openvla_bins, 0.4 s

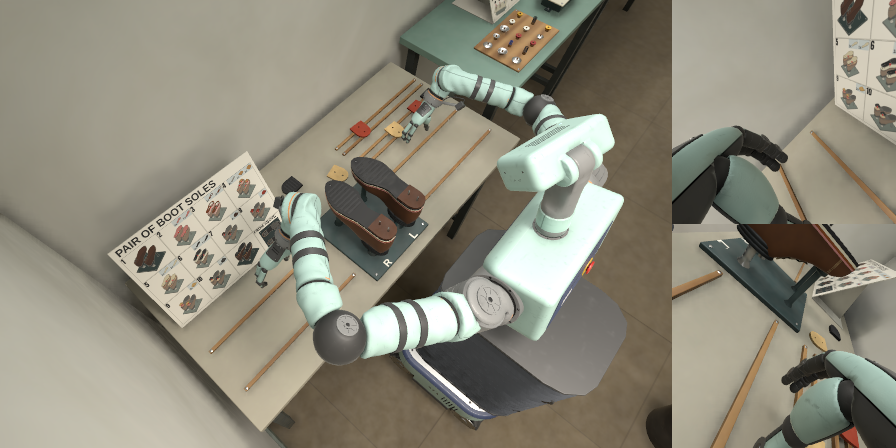R 271 -302 1414, 1 48 88, -82 51 -27, 75, tips 13 -4 105, 17 82 105, 3 84 105. L -148 109 1014, -1 45 89, 67 -66 34, 67, tips 13 0 105, 17 -79 105, 4 -79 106. Base. Camera 1158, -1 -47 -88

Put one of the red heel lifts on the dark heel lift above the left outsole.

132 103 140 128 154 178 171 128 139 129 128 120 129 128 123 128 128 128 128 128 128 128 211 128 128 128 128 128 128 128 128 128 128 128 128
